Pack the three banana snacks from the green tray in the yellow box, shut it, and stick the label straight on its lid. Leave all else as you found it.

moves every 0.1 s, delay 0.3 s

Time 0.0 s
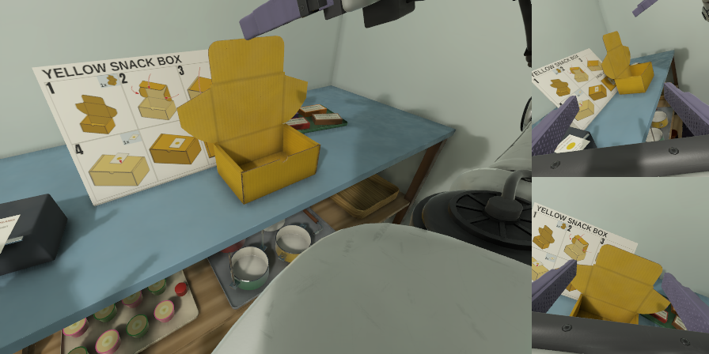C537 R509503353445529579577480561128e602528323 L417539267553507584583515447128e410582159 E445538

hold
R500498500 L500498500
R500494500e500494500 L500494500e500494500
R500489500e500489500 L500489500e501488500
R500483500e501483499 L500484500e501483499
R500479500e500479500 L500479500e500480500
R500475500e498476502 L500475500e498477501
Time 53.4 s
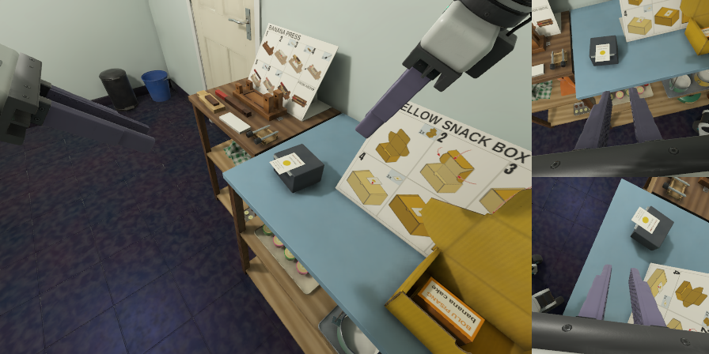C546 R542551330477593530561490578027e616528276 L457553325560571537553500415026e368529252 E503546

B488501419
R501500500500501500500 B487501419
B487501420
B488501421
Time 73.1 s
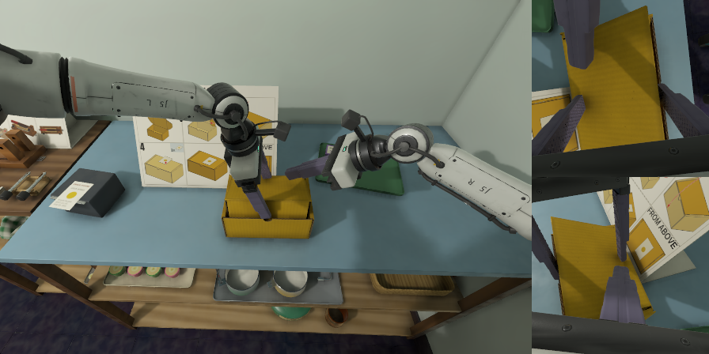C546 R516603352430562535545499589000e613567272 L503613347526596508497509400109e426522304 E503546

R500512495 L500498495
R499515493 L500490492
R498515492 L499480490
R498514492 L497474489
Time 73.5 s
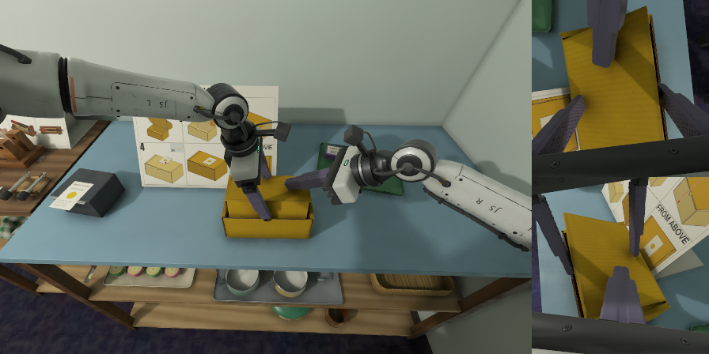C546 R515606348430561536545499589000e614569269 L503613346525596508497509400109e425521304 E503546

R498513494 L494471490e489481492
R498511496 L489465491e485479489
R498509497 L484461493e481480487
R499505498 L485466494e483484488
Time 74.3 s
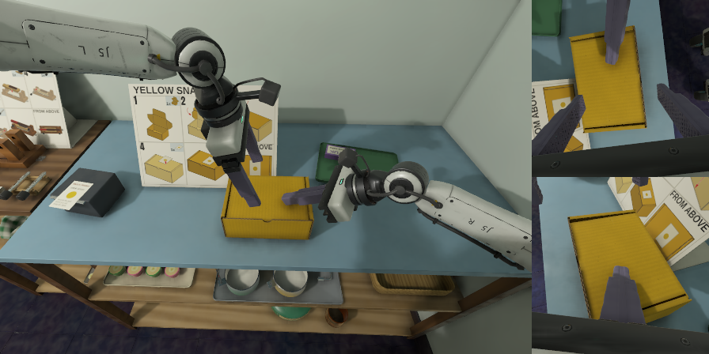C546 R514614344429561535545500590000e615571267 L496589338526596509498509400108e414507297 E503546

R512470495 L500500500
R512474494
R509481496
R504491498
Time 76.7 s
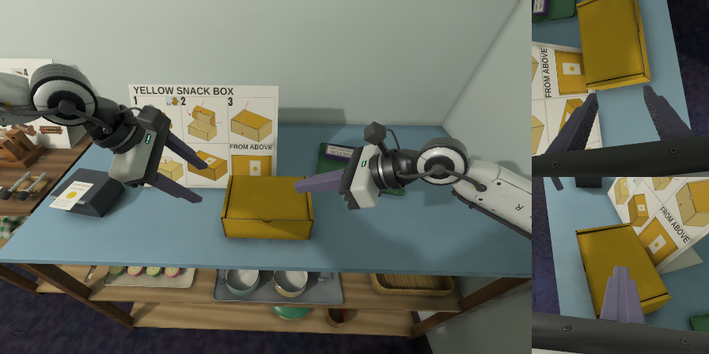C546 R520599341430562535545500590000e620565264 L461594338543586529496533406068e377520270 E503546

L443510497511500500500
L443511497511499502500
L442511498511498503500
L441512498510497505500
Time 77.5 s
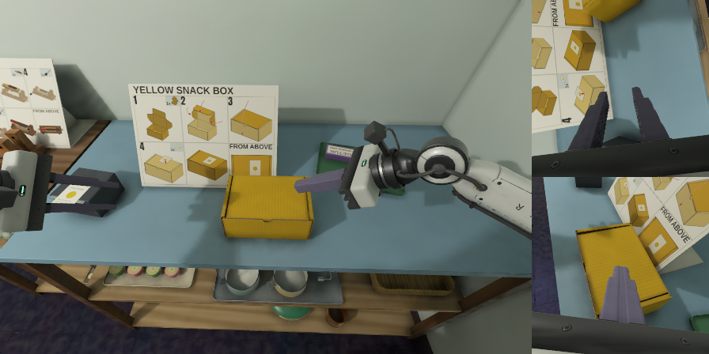C546 R520599341430562535545500590000e620565265 L411603336539573556497562422036e364540227 E503546

L441512496508494512500
L443510495507494512500e504506483
L454506497505496510500e504508487
L468504498503498506500e502504493
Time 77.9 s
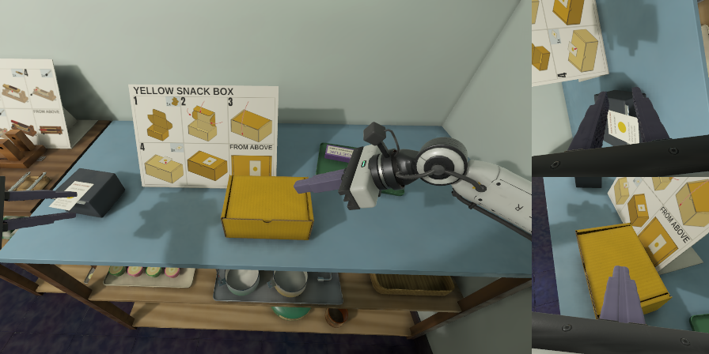C546 R520599341430562535545500590000e620565264 L385609334523569568493572430036e366545215 E503546

L483502499501499503500e501502496
Le500500499
L500500500
hold
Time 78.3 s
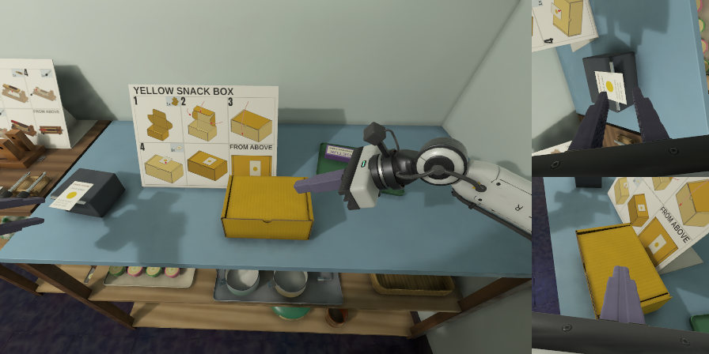C546 R520599341430562535545500590000e620565264 L370610333514567573488574434036e367547211 E503546

hold
hold
L502509508e496491513
L503518517e493484526
L503521520e493483532
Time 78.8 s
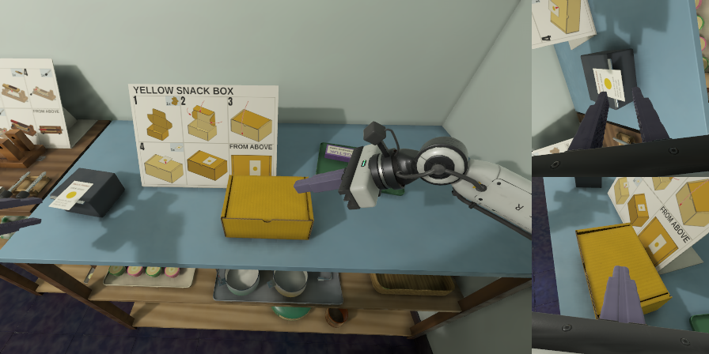C546 R520599341430562535545500590000e620565265 L370610333514567573488574434036e367547212 E503546

L503517518e496488529
L503510515e497491524
L502503513
L502499510
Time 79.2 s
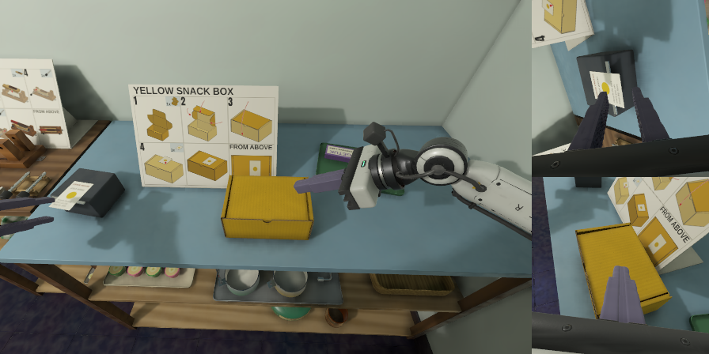C546 R520599341430562535545500589000e620565264 L371618340514567573488574434036e364540224 E503546

L501493508
L500495503
L500498501
hold
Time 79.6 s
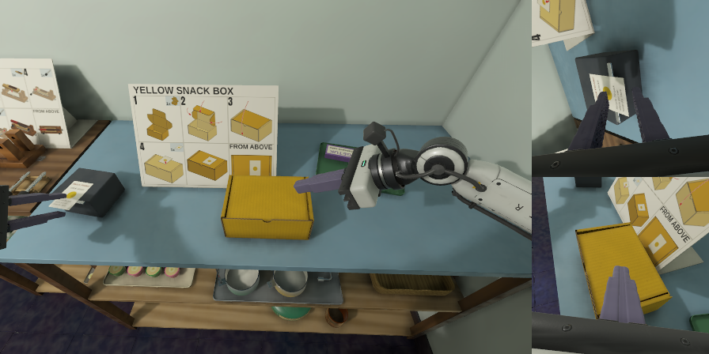C546 R520599341430562535545500590000e620565264 L372618345514567573488574434036e364539229 E503546

L500500500501500500464
hold
hold
hold
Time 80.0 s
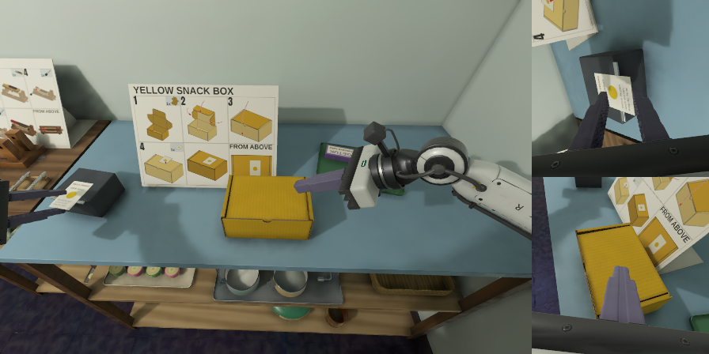C546 R520599341430562535545500590000e620565265 L372617346514567573488574434036e364539229 E503546

hold
hold
L499507500
hold
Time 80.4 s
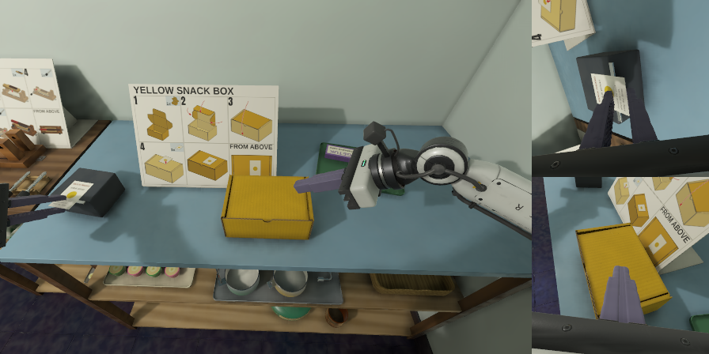C546 R520599341430562535545500590000e620565265 L372618345514567573488574434002e364539228 E503546

hold
hold
R499500501 L499505501
hold
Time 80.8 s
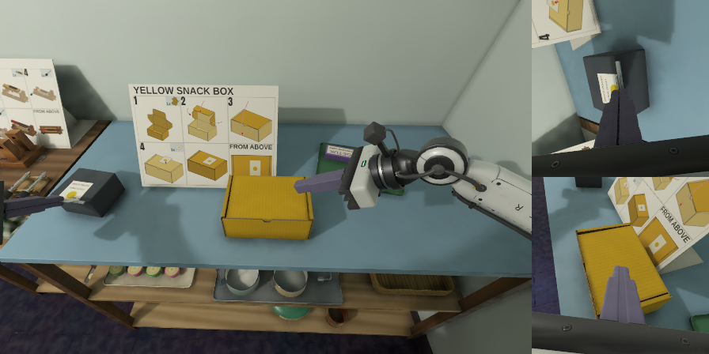C546 R520599341430562535545500590000e620565265 L372616345514566574488575435000e364539228 E503546

L499503500
L499503499
R502501501500499500500 L499501499
R512502505499497499500 L499496502
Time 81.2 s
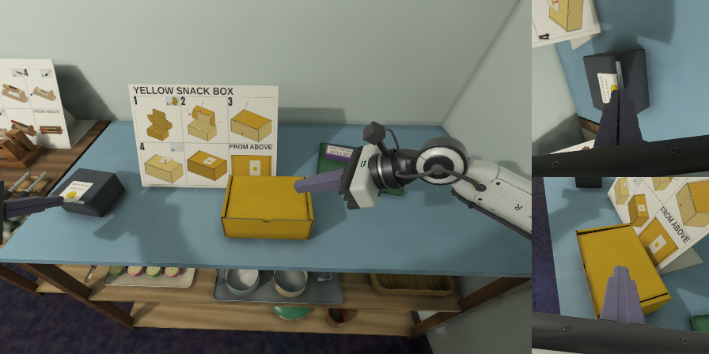C546 R520599341430562535545500590000e620565265 L372616345514566574488575435000e364539228 E503546

R522504510498495498500 L500490505
R528506518497489496500 L501483509
R523508523497483496500 L502480511
R499509523499479498500 L502476509
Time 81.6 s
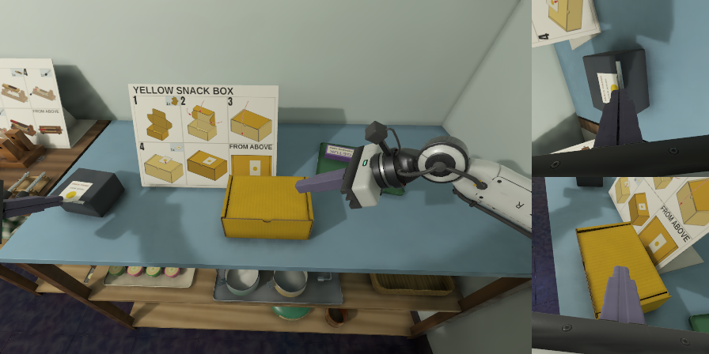C546 R523600343429563533542500591000e621564265 L372615345514567573488574434000e364539227 E503546

R478510518501479498500 L502471505
R476507512501484498500 L505468499
R485502509501490499500 L514471494
R495500505501495499500 L535483494500501499500
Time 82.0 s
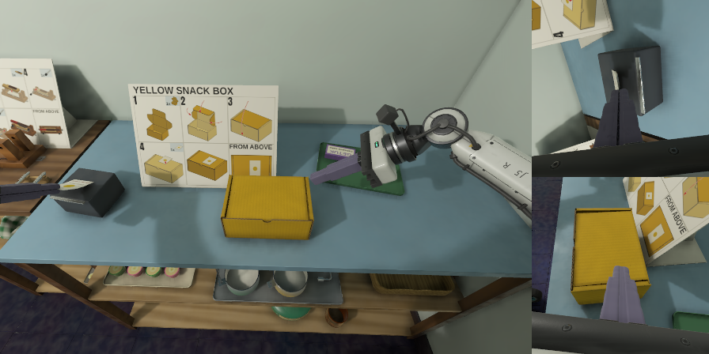C546 R528603352426566512517502599000e608564278 L373605349514567573488574434000e364538227 E503546

L553496496500501498500
L560502498499500497500e500499510
R500501500 L560503497498500497500e500499516
R499500500 L559502497497499497500e500497522
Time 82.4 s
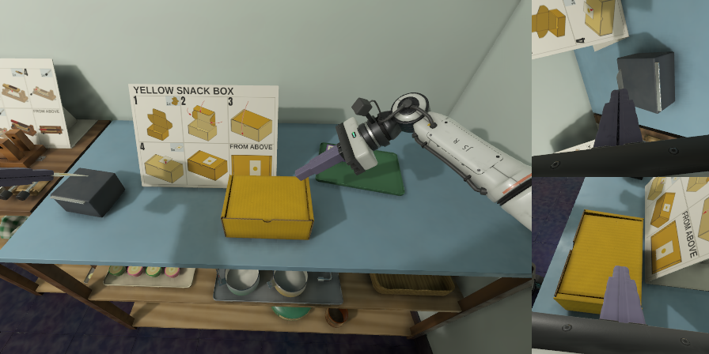C546 R522604355426567502503500600000e601563284 L383595347515567573488574434000e364538225 E503546

L559501497497499498500
L559501497497499498500
L559501498497498498500
L559500498497497499500
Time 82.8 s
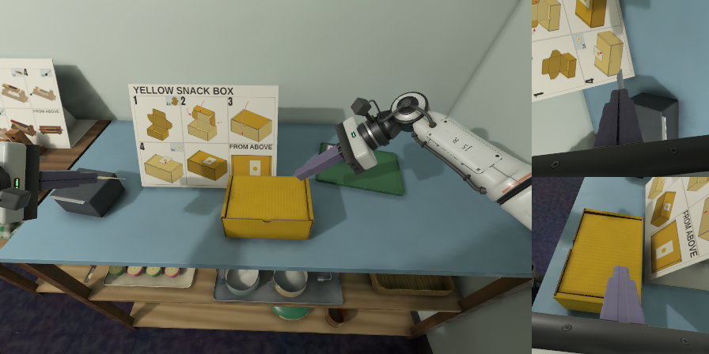C546 R522604355426567502503500600000e601563284 L409596346516569571491573432000e364537234 E503546

L559499498497497500500e516487557
L558500498497497500500e524486561
L558499499498497500500e532489562
L558500499498497500500e540491561
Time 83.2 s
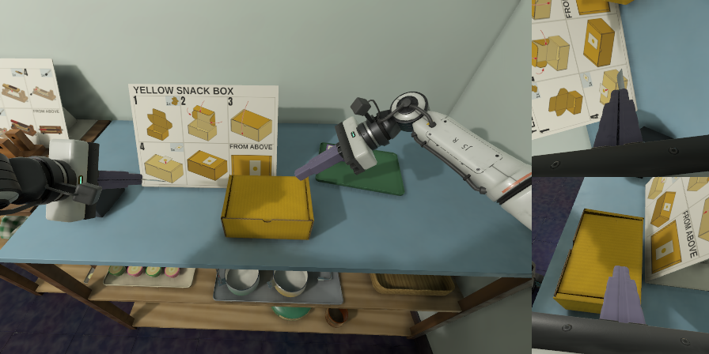C546 R522604355426567502503500600000e601563284 L435596345515571569494570429000e369532256 E503546

L558500500499496500500
L558501500501496501500
L559502500503497502500
L559502501506497502500e568504543
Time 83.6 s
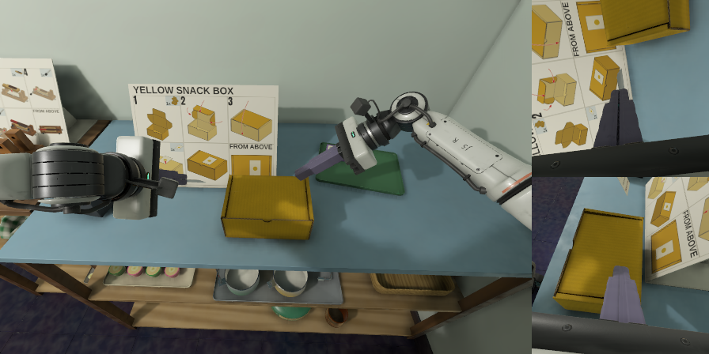C546 R522604355426567502503500600000e601563284 L461596344511574567497567426000e386528283 E503546

L558504502509497502500
L556505502514499502500
L553505502517500502500
R500500500 L542505500513500501500e556514509
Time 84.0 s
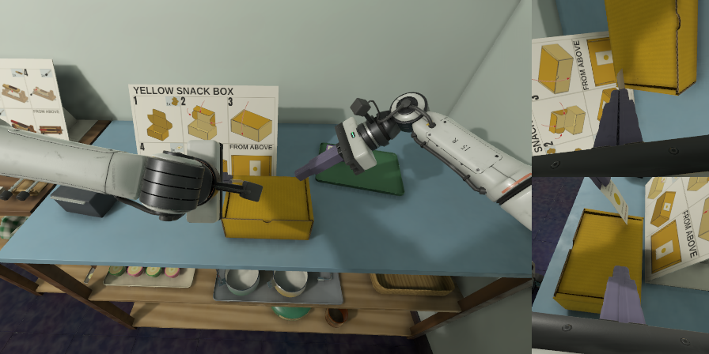C546 R522604355426567502503500600000e601563284 L486597345505569572500572431000e415531302 E503546

L529504499506501501500e539501504
L514502500502501500500
hold
hold
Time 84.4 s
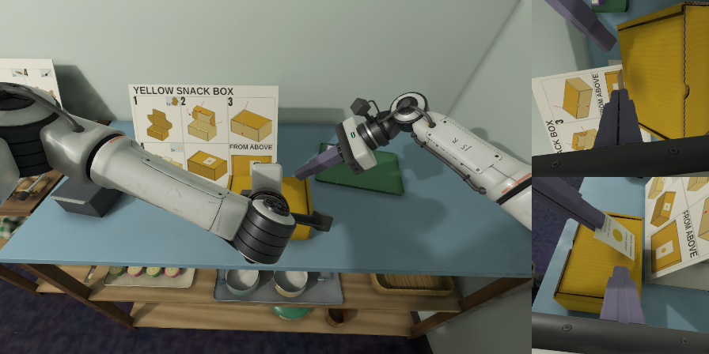C546 R522604355426567502503500600000e601563284 L506599345502554584498584446000e438536307 E503546

L500500500
L501501499500501500500
L499503496500503499500
R498501500 L497506493500504498500
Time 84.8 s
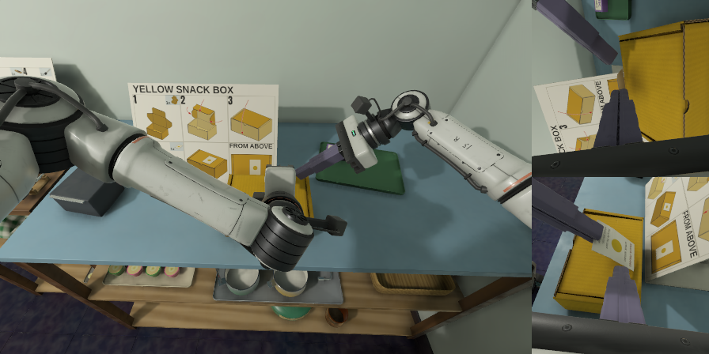C546 R522603355426567502503500600000e601563284 L509599345503553584498585447000e440535307 E503546

R490503501 L497511494500503498500
R482504501 L499516495
R479505501 L500518495
R478506501 L500518493
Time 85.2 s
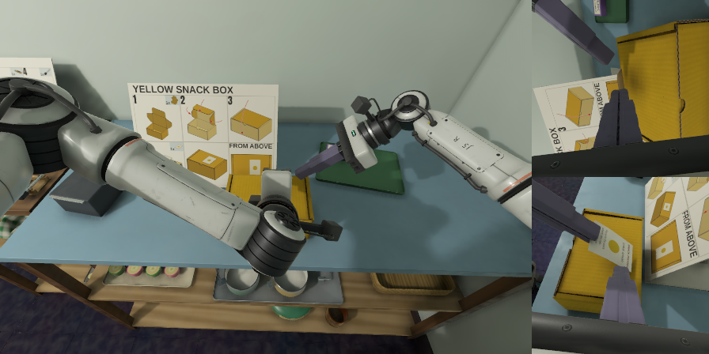C546 R521604355426567502503500600000e600563285 L508601343507553584498585447000e437536307 E503546

R480509501 L500517492
R482512501 L500515493
R488515501 L500509496
R492515500 L500503499500500500514
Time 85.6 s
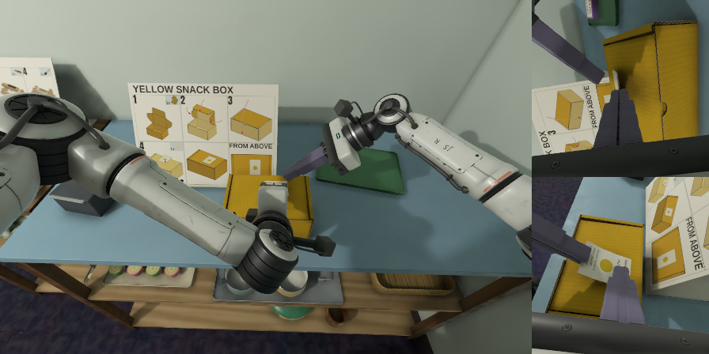C546 R512606355426567502503500600000e595564287 L508608341508553584498585447000e438542307 E503546

R496512500
R499509500
R501506500 L500499500
R501506500 L499498500
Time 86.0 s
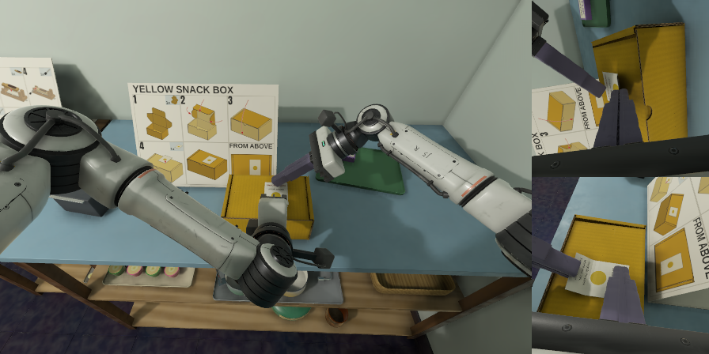C546 R507612356426567502503500600000e591567287 L508612339508553584498585447000e439543306 E503546

L499497500
L500497500
hold
L500498499
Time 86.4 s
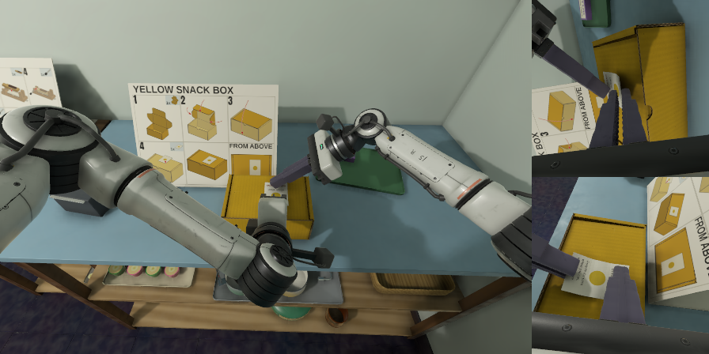C546 R507613356425566503503500600000e591567288 L508611339508553584498585447014e439543307 E503546

L500494495e505488501
L499491490e510482501
L499489487e507485501
R502506499500501499500 L499488487e507484501
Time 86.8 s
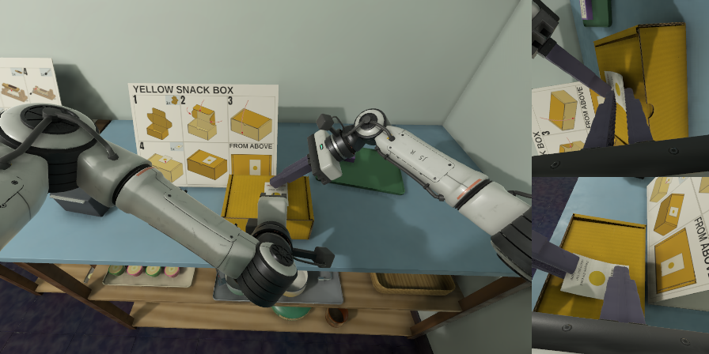C546 R507613356425566503503500600000e591567287 L508610339508553584498585447014e440541307 E503546

Re503502498 L499487489e508480500
L499488491e506484500
L499493496
hold
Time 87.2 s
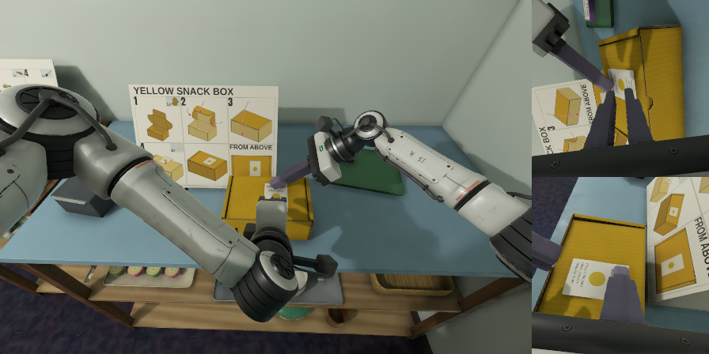C546 R507613356425566504504499600000e592568287 L507605333508553584498585447014e443534307 E503546

hold
hold
hold
R500500500 L493494501500500500540
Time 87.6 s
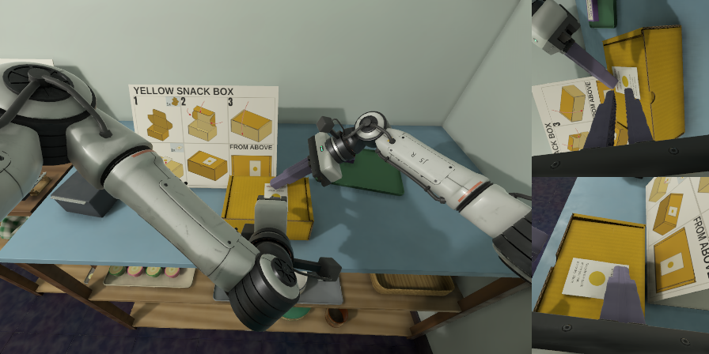C546 R507614356425566504504499600000e592568287 L507603332508553584498585447014e444532307 E503546

R500495499500500500500 L485486502500500501540
R499492491500499500500 L477474504500500501540
R499493482 L472465505500500500540
R500499480 L470462505500500500540
R500504484 L471464505500500500534
